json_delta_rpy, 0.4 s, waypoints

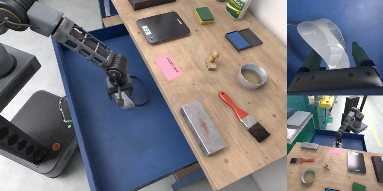R 176 -537 46, 1 0 -100, -64 77 0, 79. Camera -217 -770 793, 49 15 -86, 38 -93 5

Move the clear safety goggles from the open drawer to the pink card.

{"arm": {"position": {"x": 0.3, "y": 0.8, "z": -0.2}, "grip": 0.78}}
